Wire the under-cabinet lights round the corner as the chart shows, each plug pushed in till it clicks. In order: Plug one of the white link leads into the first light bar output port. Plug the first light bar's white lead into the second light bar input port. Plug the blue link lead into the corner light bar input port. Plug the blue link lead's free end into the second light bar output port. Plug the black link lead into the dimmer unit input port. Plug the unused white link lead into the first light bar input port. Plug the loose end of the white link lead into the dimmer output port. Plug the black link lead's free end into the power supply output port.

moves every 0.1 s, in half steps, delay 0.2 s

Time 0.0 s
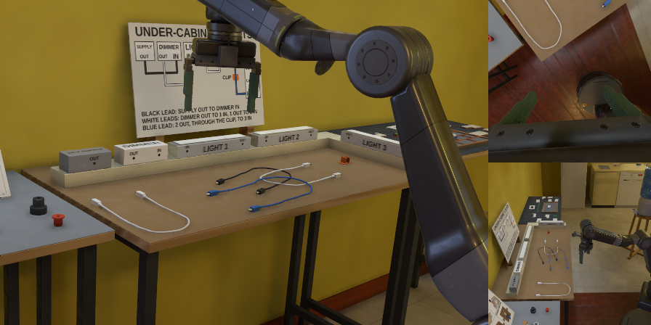C515 R493558545500600500597500525110e555523480

R503498498
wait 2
R502500499e503486498
Re505474497
Re507470495
Re507468495
Re507464495
Re507460495
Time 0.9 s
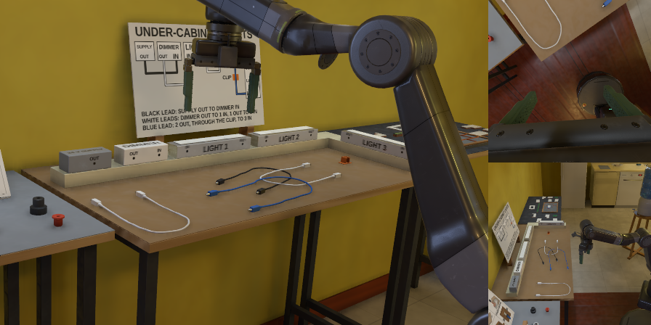C515 R493558545500600500597500525110e556518480

Re505458497
Re505456497
Re503456498
Re503456498
Re502456499
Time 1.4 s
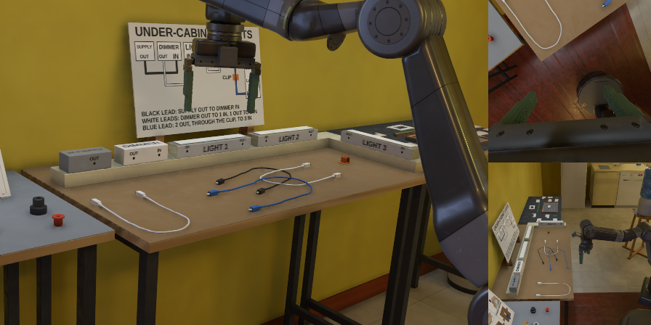C515 R493558545500600500597500525110e557507479

Re502456499
Re500460500
Re500462500
Re498466501
Re498470501
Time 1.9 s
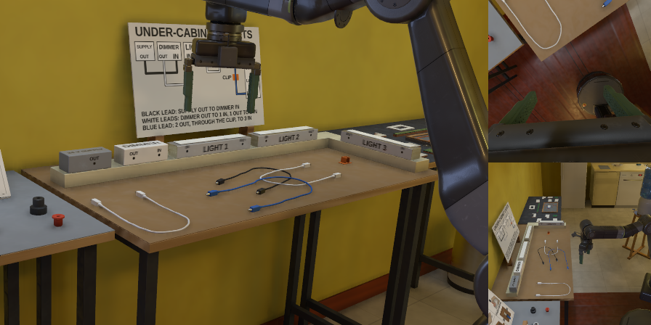C515 R493558545500600500597500525110e557496479

R503496498e498474501
Re500478500
hold
Re498490501
hold
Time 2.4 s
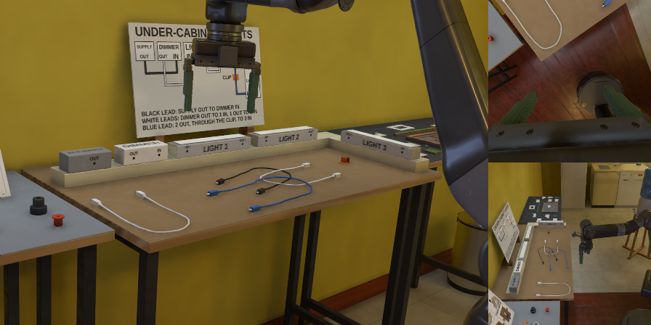C515 R493558545500600500597500525110e557488479

hold
hold
hold
hold
B504499500
B512498500
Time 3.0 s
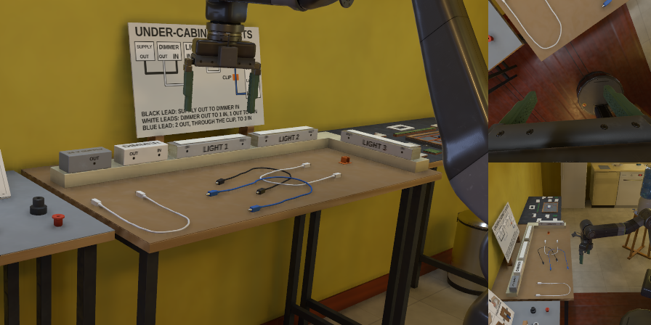C515 R493558545500600500597500525110e557486479

B520496500
B527494500
B534492499
B541491499
B547490500
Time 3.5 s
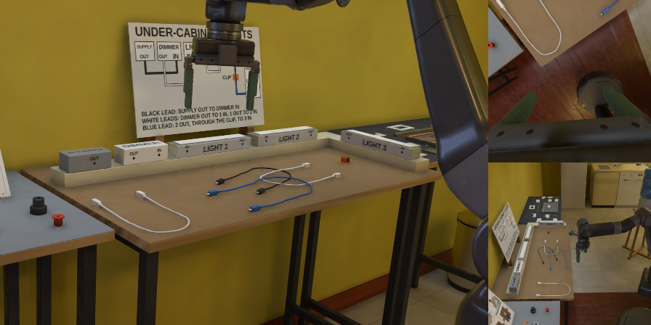C515 R493558553500600500597500525110e557486487

B553489500
B558488499
B561487499
B564487499
B567486499
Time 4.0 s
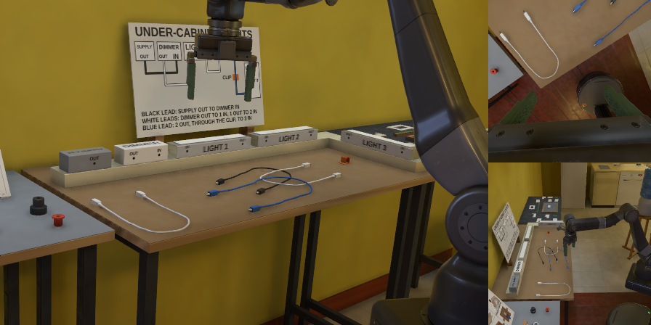C515 R492558581500600500597500524110e556486514

B569486499
B569486499
B569486499
B568485500
B566486500
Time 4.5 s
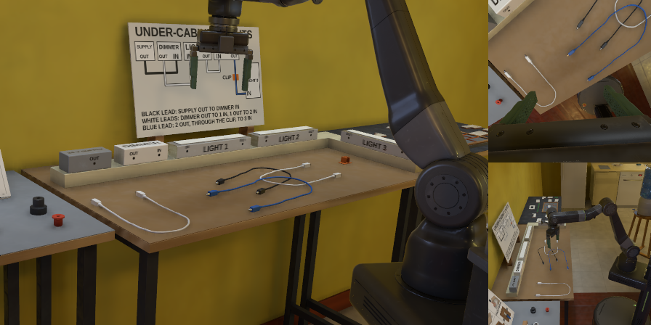C515 R491558619500600500597500524110e554486552

B562487499
B558488499
B554488499
B550489500
B544491500
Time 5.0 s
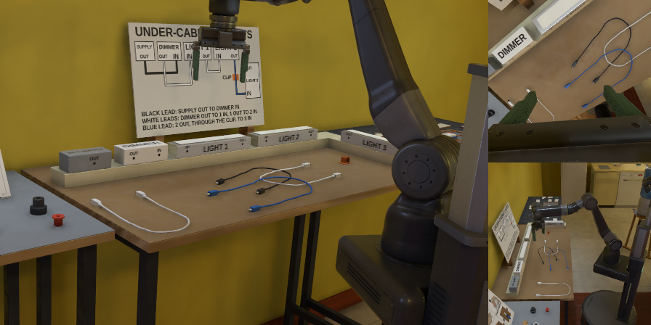C515 R490558655500600500597500524110e553486588

B537493500
B529494499
B522495499
B515497500
B507499500
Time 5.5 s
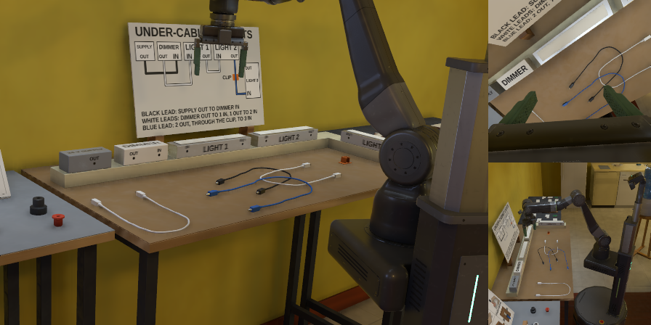C515 R489558678500600500597500524110e552486611

hold
hold
hold
hold
R511506502500500500460
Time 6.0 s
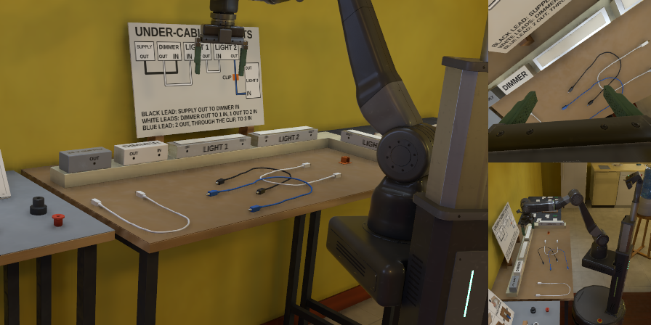C515 R489558682500600500597500524110e552486615

R523514506500500500460
R542528515500500500460
R558544523501500502460
R575558531501500502460
R583564532500500500460
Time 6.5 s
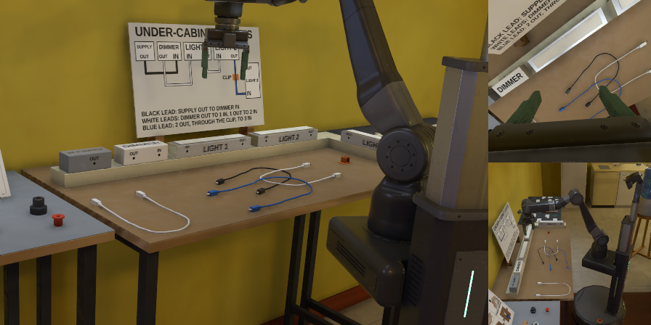C515 R493562684500600500597500524085e554486616

R579560530500500500460
R566550525500500500463
R546534517
R528520509
R514508502
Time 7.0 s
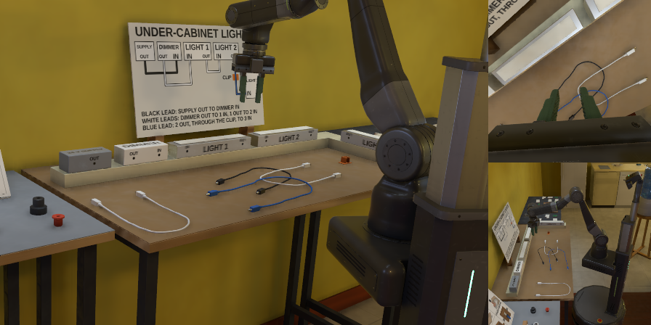C515 R513578692500600500597501524030e560485620

hold
R502498499
hold
hold
hold
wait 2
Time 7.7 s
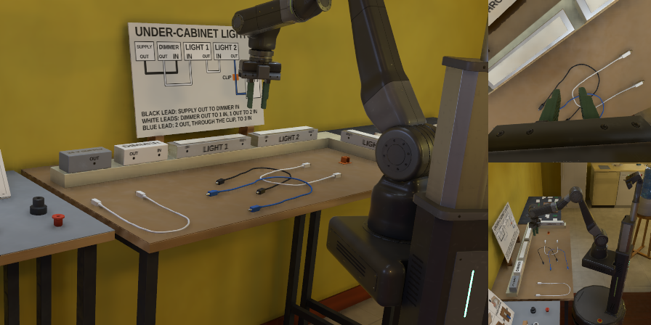C515 R517581694500600500597500524029e561485622

R504496495
hold
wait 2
R509504503500506500500
R520510508500512500500
R536522514500522500500
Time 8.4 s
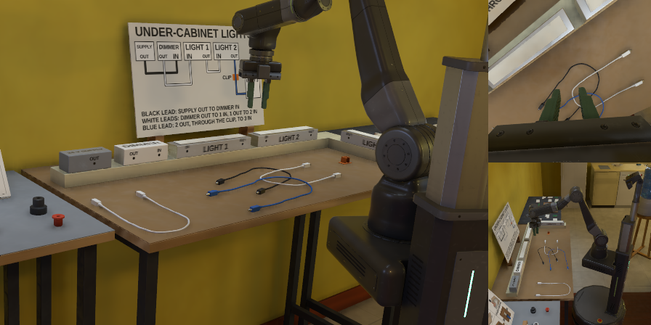C515 R517580694500600500597500524029e561485621

R553534519500532500500
R569546530500542500500
R581554536500552500500
R590558538502556499500
R590560538502558499500
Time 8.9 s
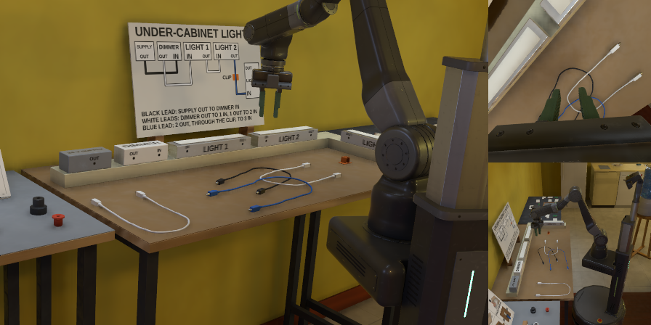C515 R528588699500600499600500499029e564486626

R586562535500558500500
R578562531500556500500
R562558525502548499500
R544552518502540499500
R527538511502528499500
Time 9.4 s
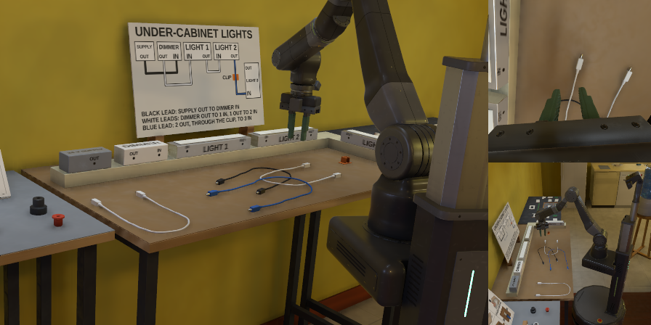C515 R551605709500600499585500447029e569491638

R516522506500518500500
R507508500
R502502499
R500498497503500500500
hold
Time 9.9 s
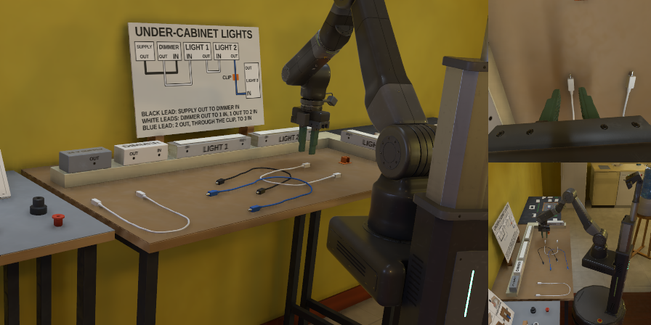C515 R558615712500600499570499429029e570495644

R502498499500500500500
hold
hold
R500508497
R501520494
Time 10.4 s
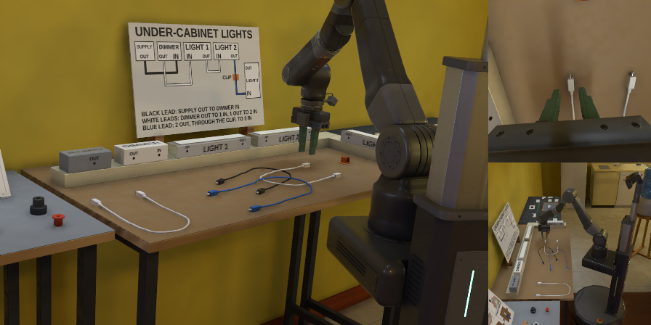C515 R558615713500600500570500429029e570495644

R501534494500502500500
R502538496
R502534496
R503524498
R502512499
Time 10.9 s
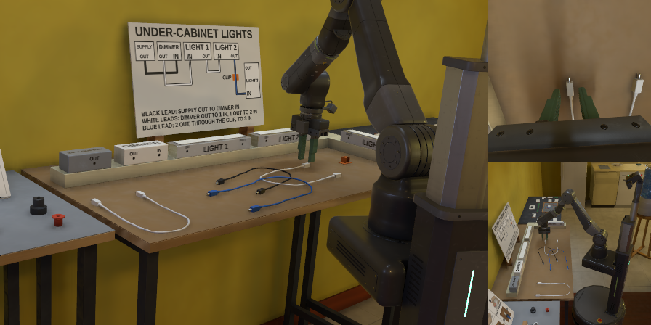C515 R558621712500600500569500428029e569497647

hold
hold
R500498497
R500498497500500500471
hold
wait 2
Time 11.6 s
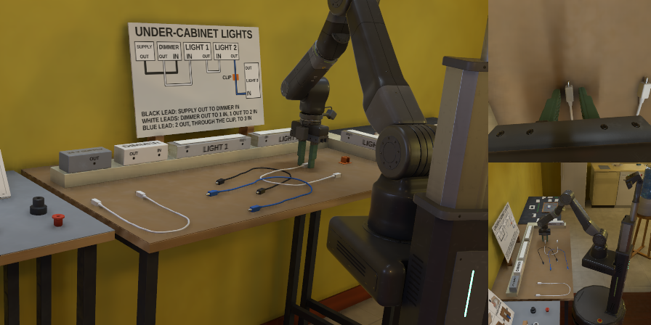C515 R558625712500600500569500428029e568499649

hold
hold
R502498499
R502488499
R500472497
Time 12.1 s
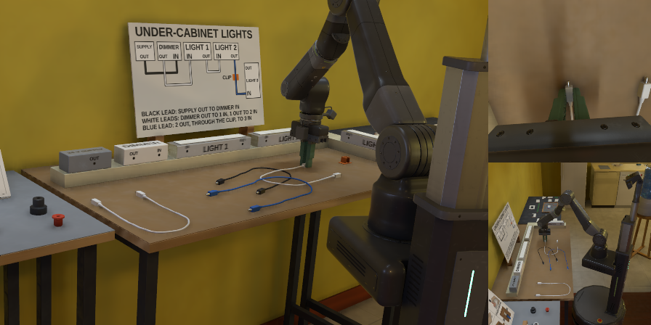C515 R558625712500600500569500428011e568499649

R497448495500496500500
R489432495500486500500
R476436490500470500500
R463450485500456500500
R463470485500458500500
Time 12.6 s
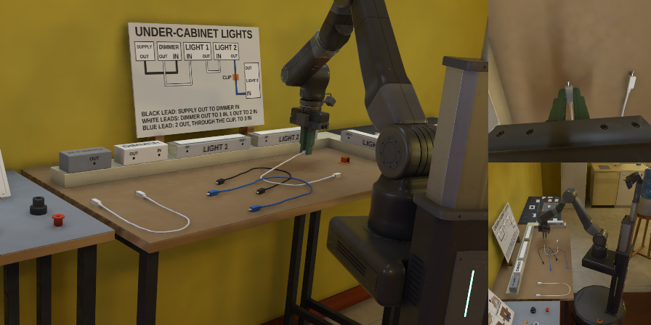C515 R556613711500600500575500433011e570494643

R469486487500464500500
R469492487500462500500
R461492483500452500500
R449494479500440500500
R442496477500432500500
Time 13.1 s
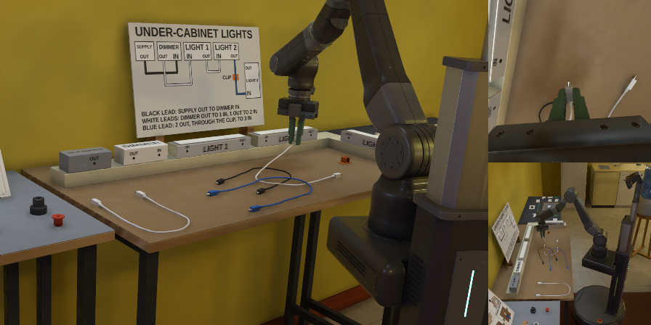C515 R546607707500600500595500468011e567491638

R448498478498438501500
R459500483500450503500
R466502487501460502500
R469502490500464500500
R458508495500454500500
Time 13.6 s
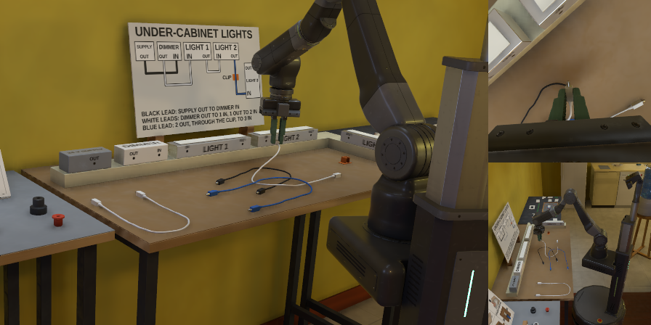C515 R533607702500600500598500522011e561492635

R443514503500444500500
R441520517500452500500
R450520530501464502500
R466516528501476502500
R481510518501488502500
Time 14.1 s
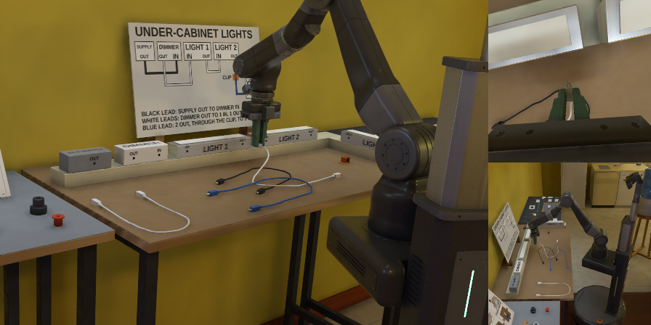C515 R519611704501600500580500560011e553497636

R493504507
hold
R502498499500500500500
hold
R501498502
R497496507
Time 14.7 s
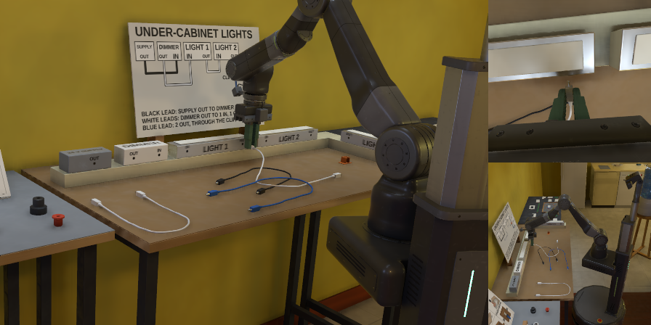C515 R515613708500600500574500567011e550501640

R495496513
R492498513
R491498511
R491498511
R491498511
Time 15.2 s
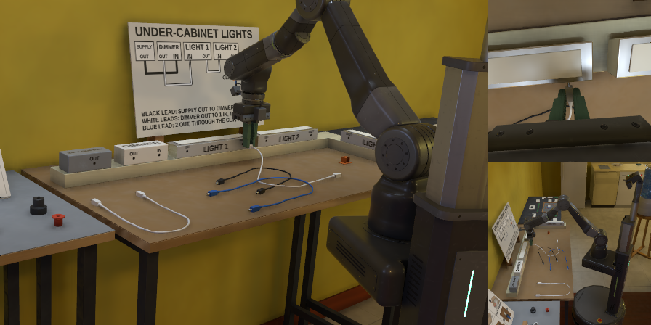C515 R514613710500600500574500567011e549503641

R489498512
R489498515
hold
R494498509
hold
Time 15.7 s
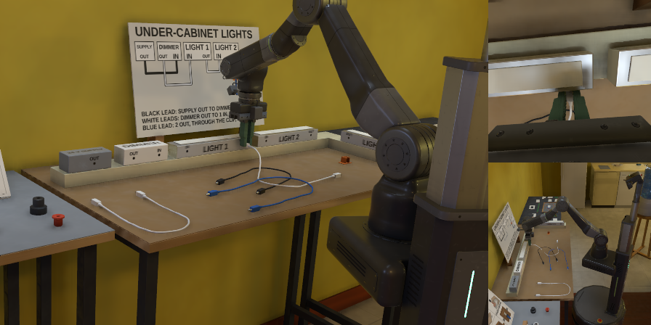C515 R512613713501600499574500567011e547506643

hold
R496498505
R500498503
R502498499
R503498498
R503498498
hold
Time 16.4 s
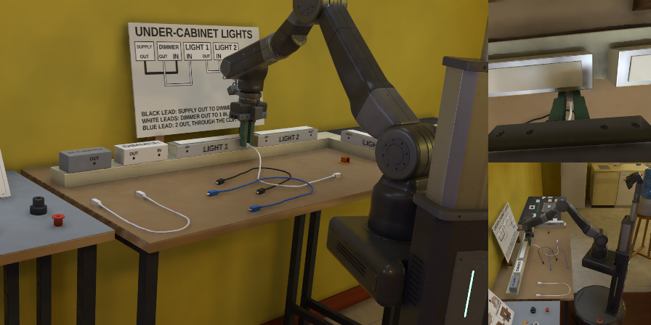C515 R512613713500600500574500567011e547505643

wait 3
R505498497
hold
hold
R505498497499500498518
hold
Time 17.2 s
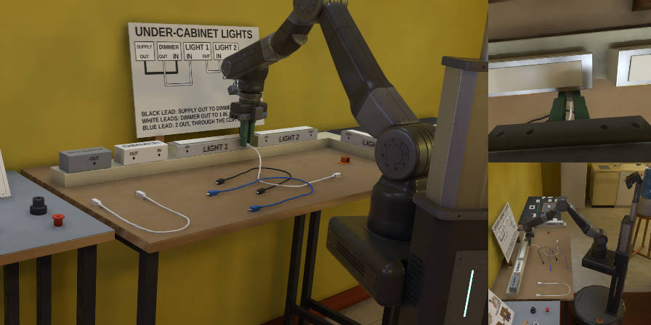C515 R512613713500600500574500567011e548504642

hold
hold
R503492498
R503478498
R514464492500506500500
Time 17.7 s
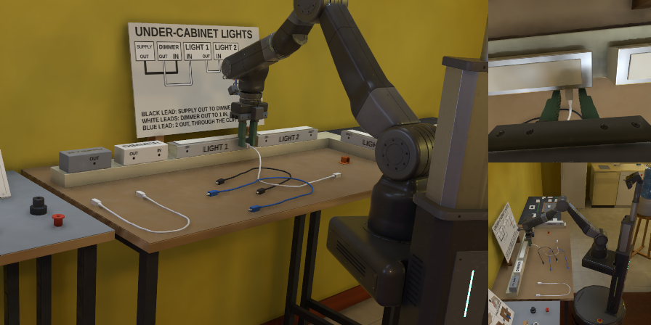C515 R512613712500600500574500567029e548504642

R534458486500518500500
R563466475500536500500
R592484468500554500500
R611496464500568500500
R619500461500576500500
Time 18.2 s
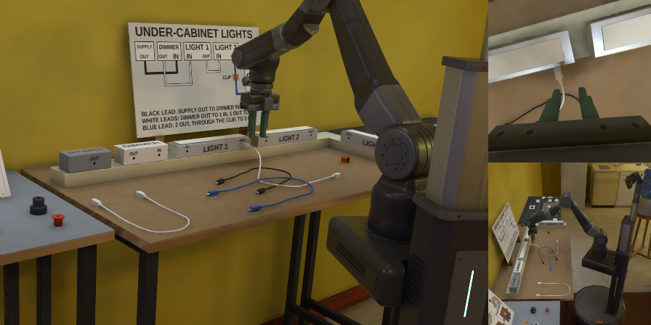C515 R522605708500600500586500551029e554497638

R622502459500578500500
R622502459500576500500
R621504460500576500500
R618508459500576500500
R604520464499572498500
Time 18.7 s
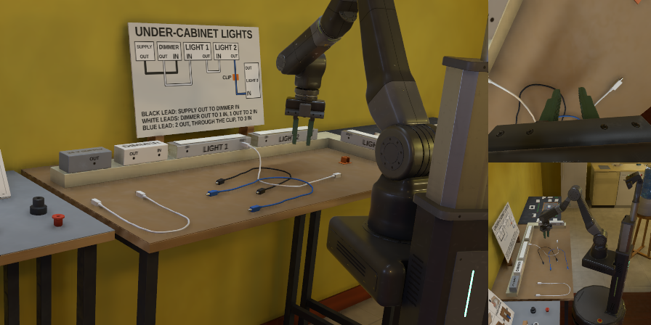C515 R555605698500600500598500482029e570486631

R580534471499562498500
R552538481499546498500
R531530488500530500500
R515518494502516499500
hold
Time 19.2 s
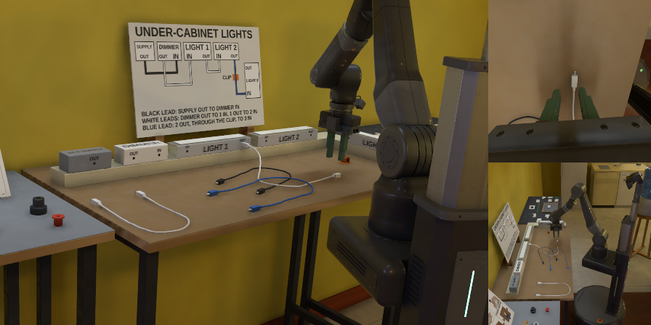C515 R577613690500600499573500432029e580483630

hold
hold
R499500498500500500500
hold
R500510497500502500500
R502520496500504500500
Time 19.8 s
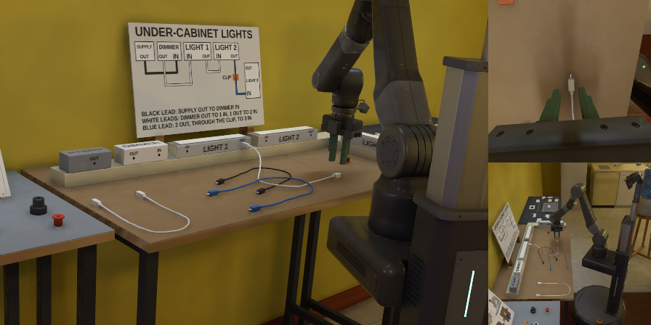C515 R578615690500600500570500429029e580484632

R504532495500504500500
R503538493500504500500
R502534496500504500500
R500526497
R500512497
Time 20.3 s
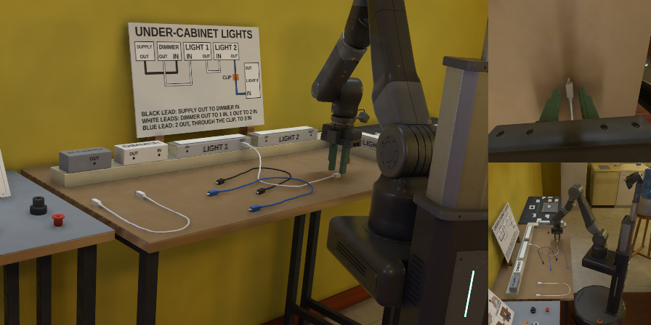C515 R578622689500600500568500426029e579487636

hold
hold
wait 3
R499500498
R497500500
hold
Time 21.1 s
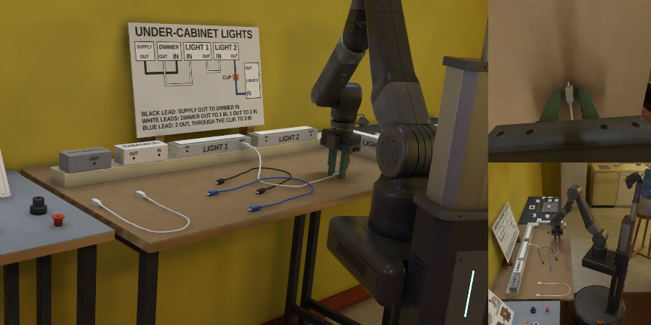C515 R578625689500600500567500426029e578489639

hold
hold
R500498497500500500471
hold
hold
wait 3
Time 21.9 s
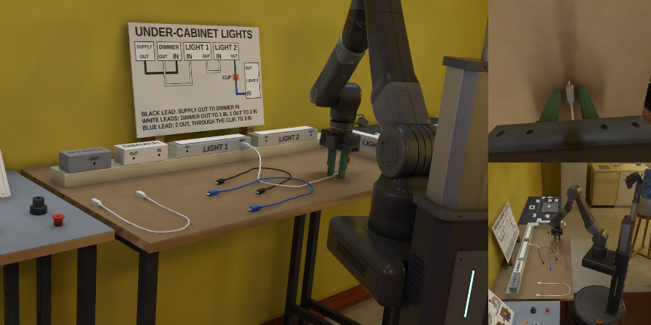C515 R578625690500600500567500426028e578489639

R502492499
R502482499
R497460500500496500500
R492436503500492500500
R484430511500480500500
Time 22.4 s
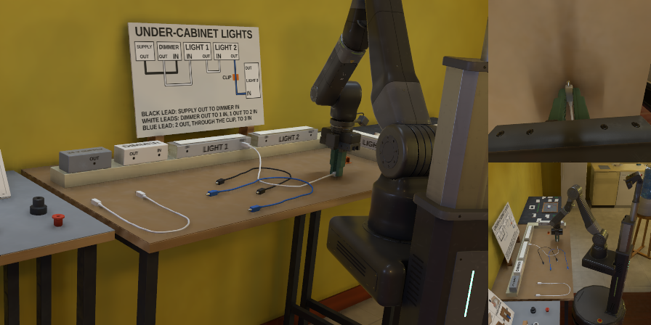C515 R578623690500600500567500426011e578488638

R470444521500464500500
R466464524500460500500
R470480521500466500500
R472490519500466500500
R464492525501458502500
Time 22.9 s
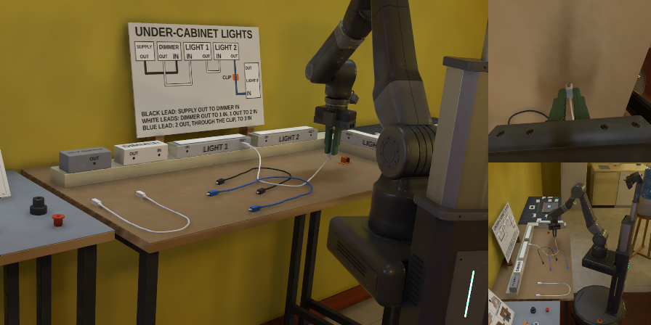C515 R572609694500600500583500444011e579483630

R450494537501442502500
R439496545500428500500
R432500550500422500500
R428504550500418500500
R429508552501420502500
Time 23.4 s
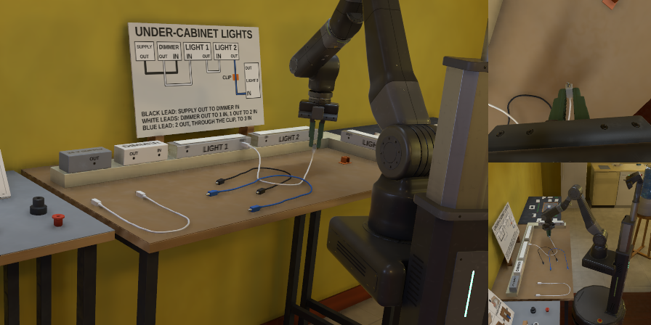C515 R560607703500600500599500489011e573487634

R428512555501426502500
R436516555501440502500
R445520551500458500500
R461518542500472500500
R473514528501484502500
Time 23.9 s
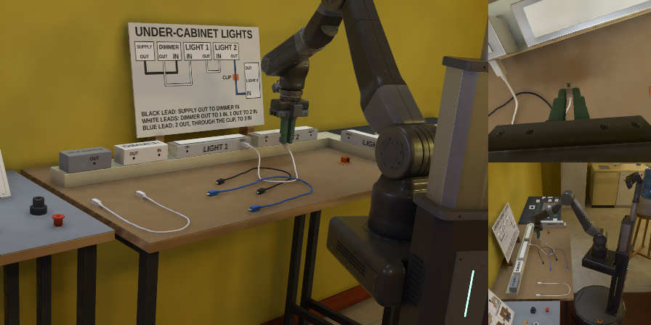C515 R540610718500600500583500556011e562498645

R486508515501492502500
hold
R500498500
hold
hold
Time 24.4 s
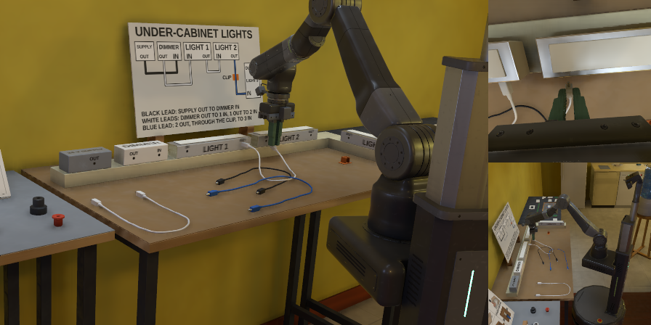C515 R533614725500600499574500567011e558505650

R507502493
R515506487
R521516481
R524528478
R519536485
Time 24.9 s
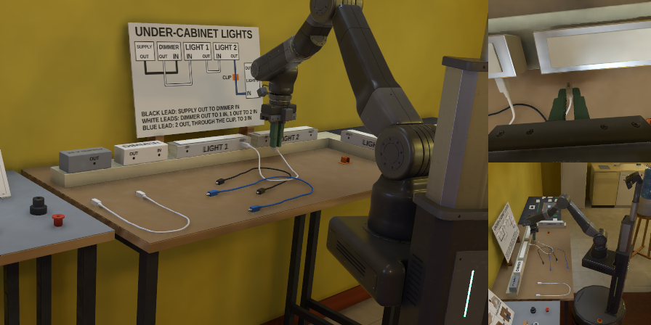C515 R535615723500600500574500567011e558504650

R509536491
R502530496
R502522496
R504518495
hold
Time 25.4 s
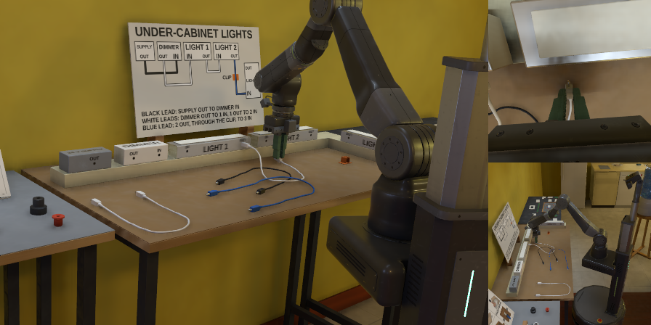C515 R538622721500600500574500567011e558506651

hold
R505516494499500498515
R505516494499500498508
hold
R505514494
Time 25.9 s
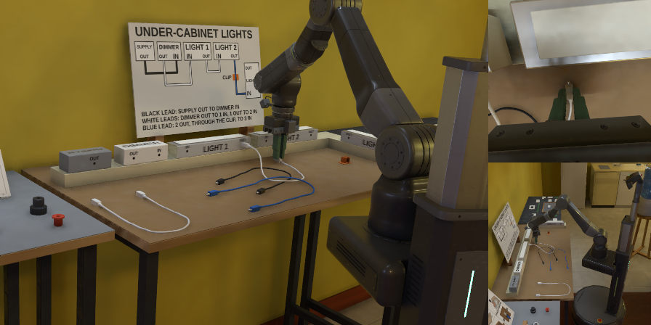C515 R538623721500600501574500567011e558506651

hold
hold
hold
hold
hold
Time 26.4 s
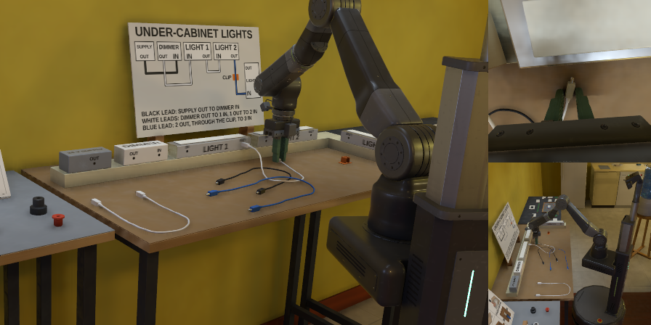C515 R538625721500600500574500567019e558507652

R500498500500508500500
R498500501501516502500
R498500504501528502500
R498500504500536500500
R500498503500530500500
R498498501500520500500
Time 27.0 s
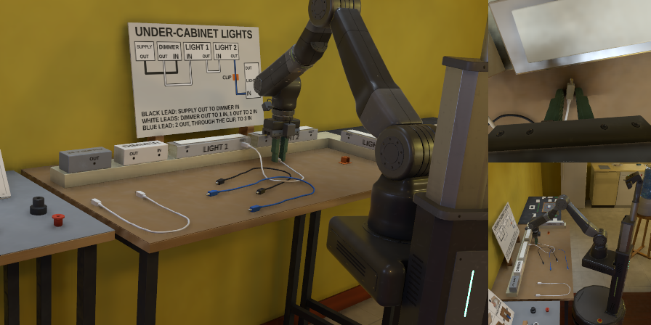C515 R538625721500600500582500558019e558507652

R500498500500510500500
hold
hold
R502498499500500500481
hold
hold
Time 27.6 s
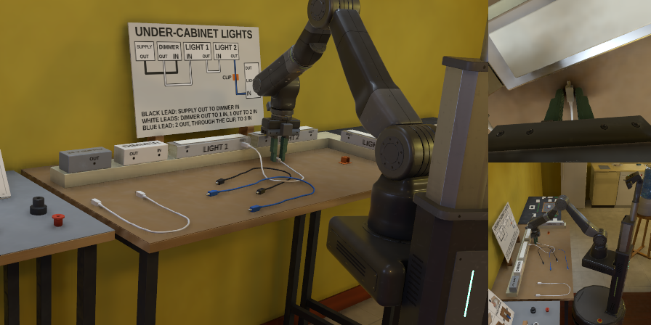C515 R537625722500600500590500543019e557508653

hold
hold
hold
R500494500
R502484499
R502466499500498500500
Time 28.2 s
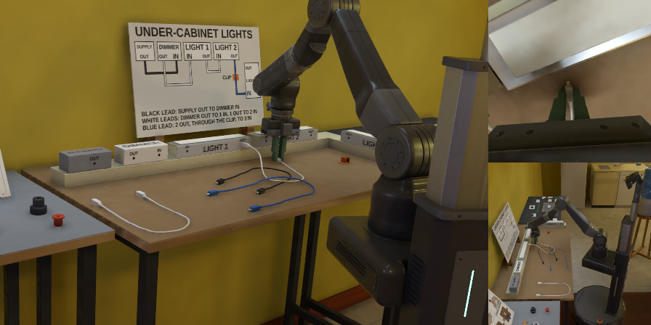C515 R537625722500600500590500543011e557508653

R500444500500496500500
R493442505500484500500
R487458509500466500500
R484480511500462500500
R487498509500470500500
